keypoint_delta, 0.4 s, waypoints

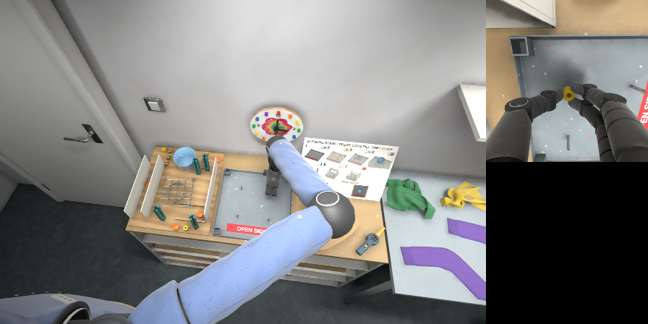R 137 1255 625, 0 100 0, -20 0 -98, 8, tips 0 -17 176, 15 15 178, -15 13 178. Base. Camera 1312, 0 85 53, 100 0 0

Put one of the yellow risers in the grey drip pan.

R499526500499499493502499509t500510496i500491496m500492497 B500500500
